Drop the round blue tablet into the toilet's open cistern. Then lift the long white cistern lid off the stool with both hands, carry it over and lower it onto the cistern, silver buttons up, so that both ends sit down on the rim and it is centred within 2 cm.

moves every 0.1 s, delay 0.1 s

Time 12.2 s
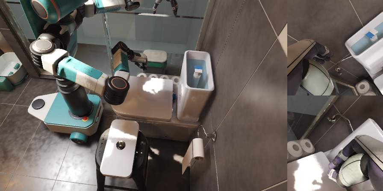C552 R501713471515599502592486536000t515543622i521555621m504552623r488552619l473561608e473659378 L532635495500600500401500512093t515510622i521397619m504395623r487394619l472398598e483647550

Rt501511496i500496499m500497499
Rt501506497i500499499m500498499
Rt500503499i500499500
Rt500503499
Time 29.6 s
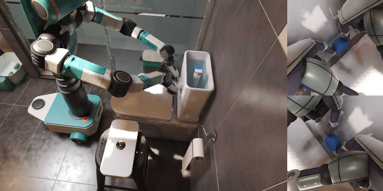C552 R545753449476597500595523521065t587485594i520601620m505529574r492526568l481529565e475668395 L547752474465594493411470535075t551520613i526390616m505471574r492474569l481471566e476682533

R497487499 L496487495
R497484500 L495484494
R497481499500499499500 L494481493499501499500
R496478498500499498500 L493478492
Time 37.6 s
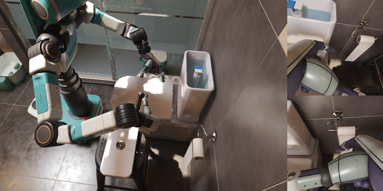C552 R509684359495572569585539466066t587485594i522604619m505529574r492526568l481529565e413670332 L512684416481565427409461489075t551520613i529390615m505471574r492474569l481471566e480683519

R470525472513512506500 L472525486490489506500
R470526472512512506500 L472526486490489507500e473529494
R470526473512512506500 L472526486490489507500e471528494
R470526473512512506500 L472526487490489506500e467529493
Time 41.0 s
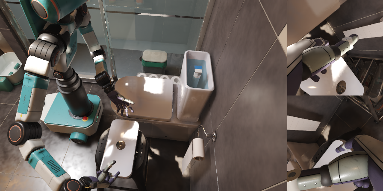C552 R466726319536521591543583464066t587485594i522604619m505529574r492526568l481529565e378684341 L473727394518517403439424476029t580416581i527365598m504379619r484402618l473429603e424720508

Lt489495500m500492492l496482485
Rt501500499 Lt493497500m500494493r499493492l499495494
Rt504508500i501505498m500501504r499500501 Lr499494493
Rt512540497i502517492m500512527r498504516l501501502 Li500499499
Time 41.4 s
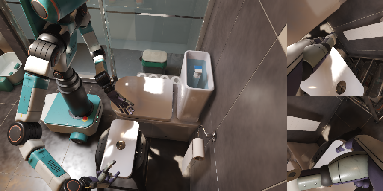C552 R466726319536521591543583464066t587485594i522604619m505529574r492526568l481529565e378684341 L473727394518517403439424476027t557398576i527360592m504353599r483363598l461381583e424720508

Rt506578490i503524486m499559549r495534545l496513525 Li500501500
Rt479599481i504527480m499601531r492586542l485547538 Lt500499499i500501500
Rt461580483m499605496r492606509l483579521
Rt461546491m500563480r495579485l484575495
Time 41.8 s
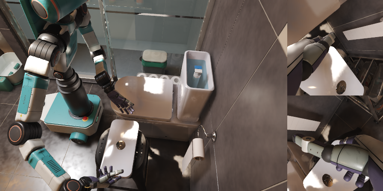C552 R466726319536521591543583464033t598556584i525628605m504581624r488558613l478542590e378684341 L473727394518517403439424476026t556397575i527360592m504351597r482359593l461380581e424720508

Rt475519496m500523484l488543484 Li500500501
Rt488508498i500503497m500506494r500509492l496519485 Lt501500500
Rt494503500i500503497m500505494r500506493l498508492 Li500499500
R500503500i500503497m500505494 L500503500
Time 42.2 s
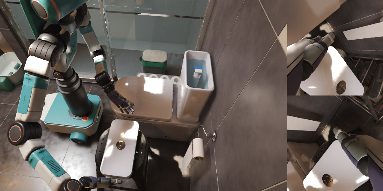C552 R466726319536521591543583464023t558603574i527637596m504645603r483637598l461616586e378684341 L473727394518517403439424476026t556396574i527360593m504351597r482359593l461380581e424720508

R500508500i500503497 L500508500
R500515501t501499500i500502497l500501499 L499515499t499500500e499500502
R500520501t501500500 L499520499500500501500i500499499e498500502
R500524501t499500500 L500523499e496501501
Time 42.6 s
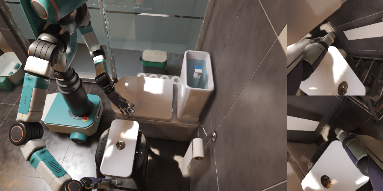C552 R466730319536521591543583464026t556604574i527640592m504649597r483641593l460620581e379685341 L473730394518517403439424476026t556396574i527360592m504351597r482359593l461380581e424720509

R500524501t499500500 L500524499e495501500
R500520504 L499521496e496501496
R500514507 L498514492e497500492
R501508507 L498508492e499500491
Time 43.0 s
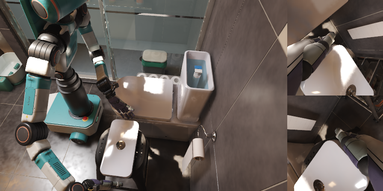C552 R466740320536520591543583464027t555604574i527641591m504650597r483641592l460621581e383689343 L473740393518517403440424476027t556396574i527359591m504351597r482359593l461380581e422721509

R501503507 L499503493e500500493
R501500508 L500500493e500500492
R501499509 L499499492e500500491
R501499511 L499500490e500500489
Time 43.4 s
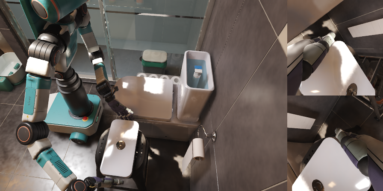C552 R467742323536521591543583464027t555604574i527641591m504650597r483641592l460621581e382690345 L472742389518517403440424476027t556396574i527359591m504351597r482359593l461380581e421721505

R501499513 L498499487e500499487
R501499512 L498499487e497499486
R501500512 L498499488m500499499r500501501e493500486
R501500513501500500500r500499501l499500500 L497498487499500500500m500499500r500501501l499501501
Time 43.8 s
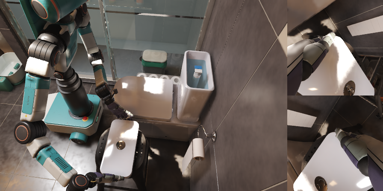C552 R467742328536521591543583463027t555604574i527641591m504651595r483642592l461622579e378691346 L472743385519518403440424475028t556396574i527359591m504349594r482358591l461379580e421721500

R501500514m500497503r500499502 L497498486i500501501m500501502r500501502l499501502
R502501514i500499501r500497505l499498503 L497497485r500504505l499503504e503499491
R502501515m500497505r500496505l499496505 L496496485m500504506r500504506e507498493
R502501515i500497503m500494508r500496505l499495506 L497496485i499503504m500505507r500506508l499504505e508498495
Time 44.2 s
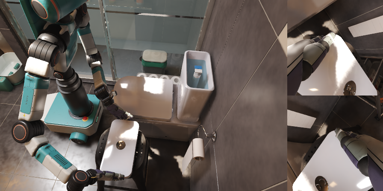C552 R467742330537525589542581460030t555604574i527643588m504653592r482645588l460624575e376691347 L472744383520522405440426470030t556396574i527356587m504346591r483354587l461376575e420721497

R501501515i500497504 L497495485i499504505l499506507e508498495
R501500515i500496506m501494508r499495507l499494508 L496494485i499505506m500507510r499505507l499507509e506499496
R501498514m501493509r499494508l499493509 L496491486i499506507m500508510r499506508l499508510
R501495514i500494507r499493509l499492510 L496487486i499508509m500509511r499507509l499508511
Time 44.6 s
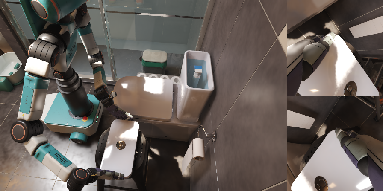C552 R467742330537527589542581458031t555604574i527644587m504654591r483646586l460625574e374691347 L472744382521524405440426468031t556396574i527356587m504345590r482354586l461376575e423720496

R501491514i500494508r500492510 L496484485i499508510m501509512r500507510
R502487514i501493509m501492511r500492511l500491512 L496479485i499509510m501510512r501508510l500509511
R502484515i501492509m501491511r500491511l500490512 L496475485i500509511m502511512r502509511l501509511
R502484515i501492510m501489514r501491512l500489513 L496475485m502510511l501509511e506498495
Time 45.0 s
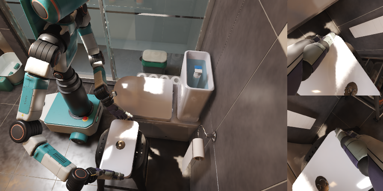C552 R467739330537527589541581458031t555604574i526644587m504655590r482646586l459625574e373690347 L472742382521524405441426468029t556396574i526358589m503347593r481355588l459377577e423720497

R502484515i501491510m502487515r501489513l500489514 L495475484i500509510m503511512r502509511l501509510e511497495
R502487516i501490511m502487515r501489513l500489513 L495477484i500507508r503509511l502509510e508497495
R502490516r501489513l501488514 L495480483i500508509r503510511l502510511
R502493517m502487514r501488513l501488514 L495483483m503511512r502511511
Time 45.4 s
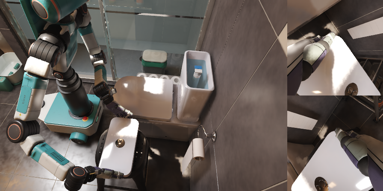C552 R467734330538528588541581457028t555604574i527642590m504652594r482644590l459623577e372688346 L472737383521525405441426467027t556396574i527359591m504349596r481357591l459379580e426719497

R502496517509498499500r501488513l501487514
R502497518m502487513l501486514 Li499508509r502510510
Rr501488512l501486514 Lr502510510
Rr501488512 Lm502512512l501510510
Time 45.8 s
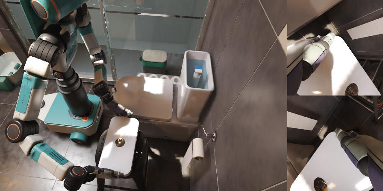C552 R467733329538528588541581457027t555604574i527640591m504650596r482642592l460622579e372688346 L472736383521525406441427467027t556396574i527359591m504349596r482359592l460379580e427719497

Ri501493508m501488512l501486513 Lr502510511l501510511
R502497518l501486513 L494487481
R503492518i500492509r501489510l501486513 L494482481i499508509
R503485519m501488512r501490510l501486513 L494474482r502509510
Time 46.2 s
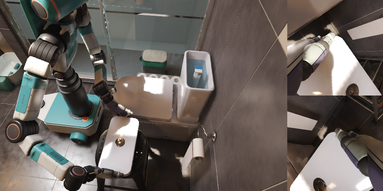C552 R467733329538528588541580457026t555604574i527640592m504649597r482641594l460621580e371688346 L472736383521525406441427467026t556396574i527360592m504350597r482359593l460379580e427719497

R504477520l501486514 L496466482e507498492
R505471521r501491509 L498460483r502509509e515496492
R509464523m501489511 L501454485i498508508r502510510l502510510e518494492
R513459525 L505449487r502509510e523492492
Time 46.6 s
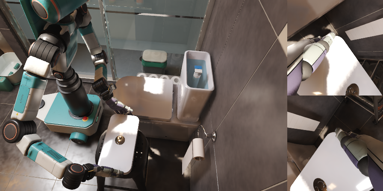C552 R468725330538529588541580456026t555604574i527640593m504649597r482640594l460621581e370685344 L473728384522526406441427467026t556396574i527360592m504350597r482358592l460379581e430719496

R519456528i500493508l501485514 L511446490m503511512r502509509e526490493
R524455531m501489511r501491509 L516446494
R528455534i499493507 L519447497i498508509r502509509l501510510e515493492
R530458536m501490511 L522450499m502512512r501509509e516492493
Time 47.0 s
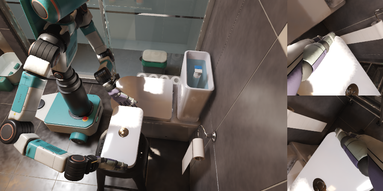C552 R475708333538529588540580456026t555604574i527640593m504649597r482640594l460621581e372680340 L480710387522526406441427466027t556396574i527360592m505350596r483359593l461379581e441715495

R532459536r501492509l501485513 L524452499m502513513r501509510e520490495
R532459536l501486513 L524452500r501510510l501510511e522488496
R489510496500500500500r501492509l501485513 L490510496500500500500m502512512r501509510l501511511e492504500
R476526488m502488512r501492508 Li497509509
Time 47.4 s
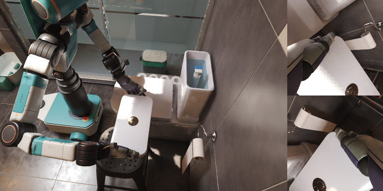C552 R488692341537529588540581457026t555604574i527640592m504650597r482641593l460621580e381673333 L493693395522526406441426466027t556396574i527360592m505350596r483358592l461379580e450710495

Ri499498502m500492507r500496504l500490508 Li497507506m501509508r500506506l499507506
R503491507i500503497m503492507r502498502l502492507 Li500497496m500501501r501503502l501503503
Ri500505494m500504496r500504495l501506496 Li502493493m498493493r500495495l500494495
Ri501505494m499508492r499505494l500510493 Li502492492m498491491r499492492l499491491
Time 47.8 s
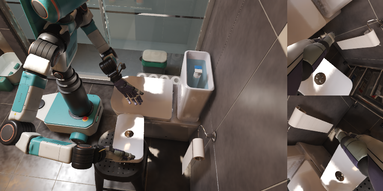C552 R482698338537530588540580455018t556603574i526634598m506638609r483633602l461606594e376676336 L487700392522527406441427465017t556396574i525368600m506361608r484368602l461389591e446712494

Ri500504496m499509492r499506494l500509493 Lm499492492r499493493
R500499500i500501499m499507492r499505495l500505495 L500499501r499496495
R500499500i500501500l500503497 Ll500498497
Rl500502497
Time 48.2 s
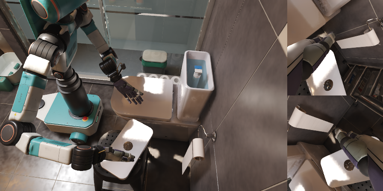C552 R482698338538529588540580456025t556603574i527640592m505648600r482640594l461617586e376676336 L487700392522526406441427466026t556396574i527360592m505351598r483359594l460380582e445713494

Rm500501498r500501499l500502497 Lm500499499
Rm500500499r501500500l500502497 Lm500500499
R499501499500501500500i500501499l499502497 L501501500500501500500
R496504497500502499500i500500499 L503504499499503501500
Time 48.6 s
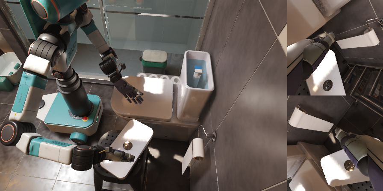C552 R482698338537529588540580457027t555604574i527640592m504650597r482642592l461620582e377676336 L487700392522526406441426466026t556396574i527360592m505350597r482359592l460379580e445713495

R491508494501504499500i500499500r499500500 L505508498499505502500
R487512492501507499500i500499500r499500500 L507513497499508503500m500500501
R484516490501509498500m500500501 L509517497499510503500
R482518488502510498500i500500501r500500499 L511520497499512504500e513495514
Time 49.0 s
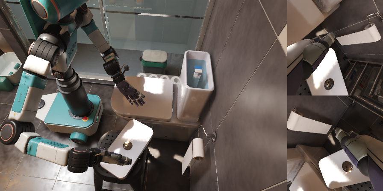C552 R479702335543528586538580455026t555604574i527640592m504650596r482642593l460621580e373679339 L489704391514525404441424472026t556396574i527360592m505350596r482359592l460379580e447712497

R480519487502510498500i500501500r501500500 L512520496499512504500e515493513
R481519487502510498500 L512521496499512504500m500499499e515492510
R481519487502510498500m500501499 L511520496499512504500m500500499
R481519487502510498500m500500499r499500500 L512521497499512505500
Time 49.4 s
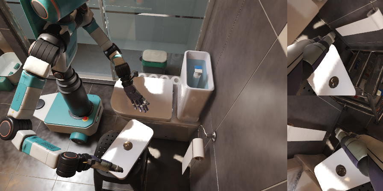C552 R471710329557524579534581451026t555604574i527640592m504650597r483642593l460621580e364686347 L493713389495524403442420484026t556396574i527360592m505350597r482359592l460379580e452710502

R480519487502510498500r499500500 L511521496499513505500
R481519487502511498500i500500499 L510521496499512504500
R482520488502509498500r500500499 L509522497499510503500
R483522489501505499500i500499500 L507522497499506502500m500500501
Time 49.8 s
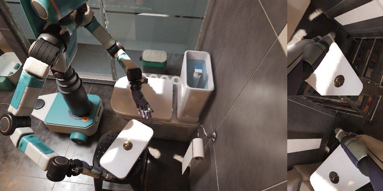C552 R463718323569519569528581449026t555604574i527641592m504650596r482642593l460621580e358691356 L497723387475521405446416496026t556396574i527360592m505350596r482359592l460379580e458706503

R486523489i500500501m500500501 L505522498
R488524491 L503523498e499501497
R491526494 L501523499
R494526496 L500521500m500499499
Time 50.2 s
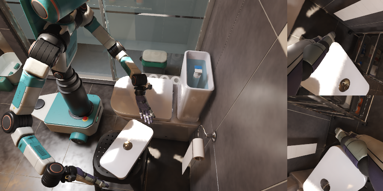C552 R457729318573518566527581448027t555604574i527640592m504650597r482642592l460621580e358694359 L499733386470519407447415500026t556396574i527360592m505350597r482359592l460379580e459706502

R496523497i500500499m500501499 L499518498m500500499
R498520499m500500499 L497514495
R500515500 L495508494
R499510500 L496503494
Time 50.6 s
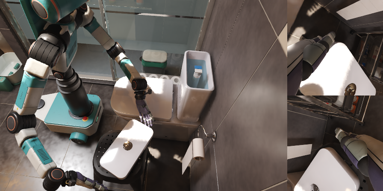C552 R455739317572518567527581449027t555604574i527641592m504650597r482642592l460621580e360697361 L499741385470519407447415500026t556396574i527360592m505350597r482359592l460379580e457707500

R499506500 L497500495
L497499496m500500501
Rm500500501 L496499495
L496499493
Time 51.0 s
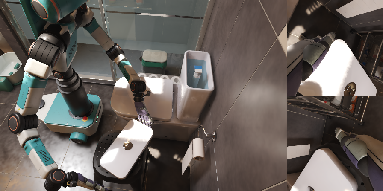C552 R455743317573518566527581449027t555604574i527641592m504650596r482642592l460621580e362698361 L498742382470519407447415499026t556396574i527360592m505350596r482359592l460379580e456707498

L495499491
L494499490m500500499
Rm500501499 L492499489
R500500500m500500499 L493499490m499500500r500501501
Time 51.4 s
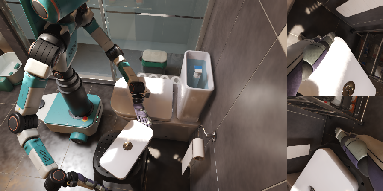C552 R455743317573518566527581448027t555604574i527641592m504650597r482642592l460621580e361698361 L496742379470520407446416499027t556396574i527359591m505349595r482358592l460378579e455707495

L494499492i500501502m499501502
L495499494r500501502
L496499496i500502503m500501501
Rm500500501 Li500500501
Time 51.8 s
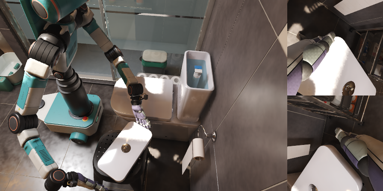C552 R455743317573518566527581448027t555604574i527641592m504650596r482642592l460621580e362698361 L494742377470521407446416499028t556396574i527359591m504349595r482358592l460378579e455707493

Li500501501l499501501
Lr500503503
Lm500501501
R500499501m500501499 L497499497i499502502r500502502l500502502e503498499
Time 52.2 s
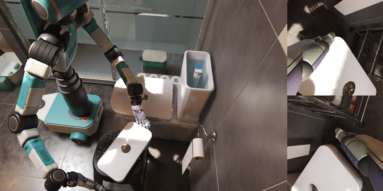C552 R455743317573518566527581448027t555604574i527641592m504650597r482642592l460621580e362698361 L494742376470521407446416498027t556396574i527359591m504349595r482358592l460378579e455707493

R502499504m500500499 L496499495499501501500l500503503e505496499
R504499507499501500500 L495498492i499503503m500503502e505495496
R505499509 L493498490500501501500m500503502r500501502l500503503e505495494
R506498510499501500500 L492498489i500503504m500502502e505495493
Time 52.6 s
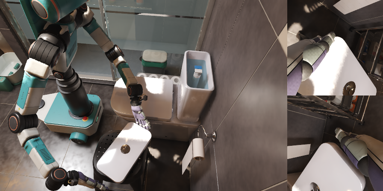C552 R456743318573519566526581448027t555604574i527641592m504650597r482642592l460621580e361698362 L493742375470521407446416498027t556396574i527360591m504350596r482359593l460380580e456706492

R506499510 L493498489500501501500m500500499e505496493
R505500509m500500501 L493498489m500499499r500500501e505496494
R505500508 L493498490m500500501e504496495
R504500508 L494498491i499502502m500500501e503495495
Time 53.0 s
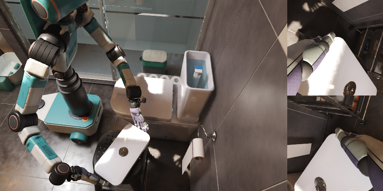C552 R458742323574519565526581447027t555604574i527641592m504650596r482642592l460621580e360699364 L491742371469522408446416498026t556396574i527360593m504351596r482359593l460381582e459704490

R505499509m500500501 L493498491m500500501r500501500l501502502e503495495
R506499510r500499500l500499501 L492497490e503496495
R507500511i500499500 L491497489e503497495
R507500511l500498503 L491497489r500502501l500502504e503497495
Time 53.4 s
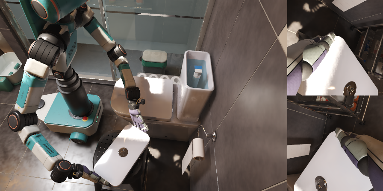C552 R459742324574522564524580445029t555604574i527642590m505653593r483644589l460623577e359699365 L490743370470524408446416496028t556396574i527358590m505349595r483357590l461379579e461702489

R507499511i500498502m500496504r499497504l500497504 L490497488m500503504e502496495
R507500512m499496506l500496505 L490496488r499503503l500503504e502496495
R507500511i500497504m499495507r499495506l500495507 Le502497495
R507499511i499494507m499492510r499494507l500493508 L490495489i499506508m500505506l500504506
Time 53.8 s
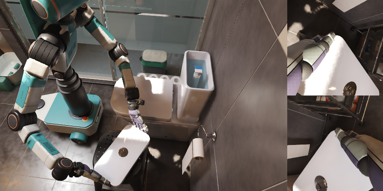C552 R460743325574524563523579443031t555604574i527644587m505654590r483646586l460624575e358699365 L490743369470526408445417494029t556396574i527357589m505347593r483355588l460377577e463700488

R507496510i499493508m499492509r499494508l500492510 L490494489m499506507r499505505l500506507e503497497
R507494510i499493509m499492510r499494507l500492510 L490491490i499506508m499507508r500507507e505495498
R507491511i499492509m500492510r499494507l501491510 L490486490i499508510r500508509l500506508e505495498
R507487511i500492510r500493508l501491510 L489482489r500506507l500506508e505494498
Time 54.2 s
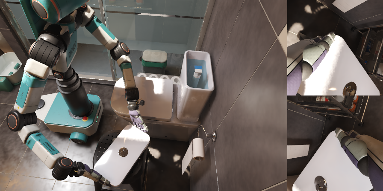C552 R460742325574525563522579443029t555604574i527643588m504653592r482645588l459623576e358699365 L490743369471527408445417493029t556396574i527357589m504348594r482357590l460377577e466698489

R507483510m501491510r501493508l502491511 L489478487i500508510m501506507l501507509e506493497
R507481510i501492509m501490511l502490512 L488476487r501506507e505493497
R508481511i501494508l502491510 L488476487i500508509m502506507l501507509
R508482511i501493508m502488513r501494507l502492509 L487478487m502506508r501506507l502508509
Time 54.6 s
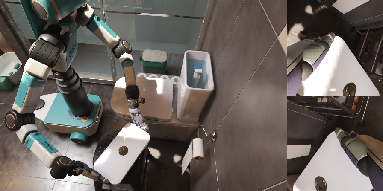C552 R460738325574524563522579443028t555604574i526642590m503652594r481642591l459622579e357697364 L491739370471527408445417493028t556396574i526358590m503349595r482358591l459377578e470695490

R508486511i501493508r502494507l503492509 L487481486i500509509r501506508l502508510
R507490511m502488513 L488484486m502508509
Ri500493508m501490511r501494507 Li500509510l502509510
Ri500493508m501489511r501494508l502492509 L487489486l502510511
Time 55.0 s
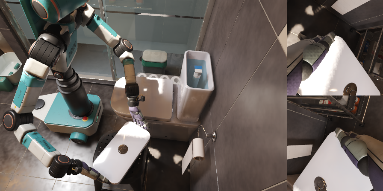C552 R459734325574525563522579443027t555604574i527641591m505651595r483642592l460621579e355696364 L491735370471528408445417493028t556396574i527359590m504349595r482358591l460378579e471693491

Ri500492508m501489512l502491510 Li500507508m501507508r501507508
Rr501492509 Li500509509l502510510
R510494513m501490511r500491510l502491510 L488489487m501507508
R512493514i499492508m500489512r500490510 L490487488i500509510l502510510
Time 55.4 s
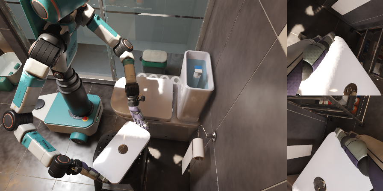C552 R459734325574525562522579443027t555604574i528640592m505650596r483642592l460620581e355696364 L491735370471528409445417492027t556396574i527359591m504350597r482358592l460379580e471693491

R515491516i499493507r500492508 L493485490i500509510l502510510
R518489518i499494507 L496483492
R522487520505497495500r500494506 L499482495493501503500l502511510
R525484521505496495500 L502480497493500503500
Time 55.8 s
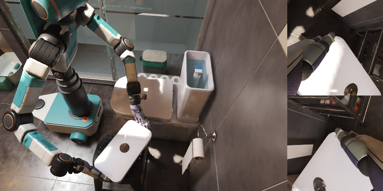C552 R462732326574525562522579443026t555604574i527639593m504650597r482640594l460620582e356696363 L494733372471528409445417492026t556396574i527360592m505350597r483359593l460380581e472692493

R528482522505495496500i499493508 L503477500493499503500i499508509l502511511
R530480524505494496500i499494507 L504475502493499503500l501510510e505495509
R531477525505493496500r501495506 L505473504493498503500e506494510
R531476526505493496500m501489511 L506471503493498503500m501506506l502511510
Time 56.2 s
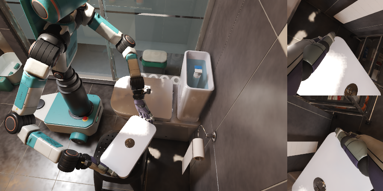C552 R470727331572525565524579444026t555604574i527640593m504650597r482640594l460620582e360696360 L500728378475528407445417490026t556396574i527360593m505351598r483359594l460380581e475690498

R531474526505494496500i499493507r501495505 L505470503493498503500i499509509r500505505
R530473526505494496500r501495505l502493508 L504470503493498503500l502511511
R529472526505493496500 L504468503492498502500i499508508m501505505l502510510
R527472526506493496500i499494506 L503467502492498502500
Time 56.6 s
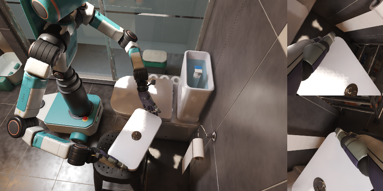C552 R481719337567525570527579445026t555604574i527640593m504650597r482641594l460620581e367694354 L508720386480528406446417486025t556396574i527360593m504352598r482360594l460381582e478687505

R526470526506494496500l502491509 L502466502493498503500l502510510e505493508
R525469526505494497500l502491510 L501465502493498503500m501505506r501504505e506492508
R524469526505493497500i499494507l502491509 L501465502492498502500l502510510e504494507
R522468525506493496500l502493508 L500465501492498502500i499508508r501504504l502510510e503494506
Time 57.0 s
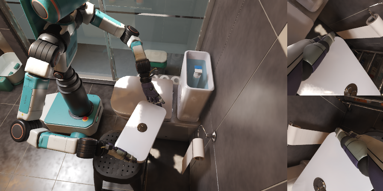C552 R490709342563525574531579447026t555604574i527640592m504650597r482641593l460620581e374691348 L513709393486528405446417483026t556396574i527360592m504351598r482359593l460380581e481683512

R521467525506494496500 L499463500493498502500m501505505
R520466526505494497500l502493507 L498463500493498502500
R519466526506493497500l502493507 L498463500492498502500r500504505
R518466525506493496500i499494506 L498462500492498502500i499509509l502510511
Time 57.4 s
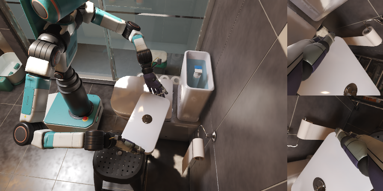C552 R497697348558525577534579449026t555604574i527640593m504650597r483640594l460620581e382687342 L518698399493528404447417480026t556396574i527360592m505351597r483359593l460380581e483678517

R517466524506494497500m501488512 L497461499492498501500m500506507r500504505
R516465525506494497500l502492508 L497462499492498501500i499509510m500505506e505491503
R516465526506493497500 L498463500493498501500i499508509m500506507l502509510
R516467526506493497500i499494507r500495506l502491509 L499462500493498501500m501505506l502510511
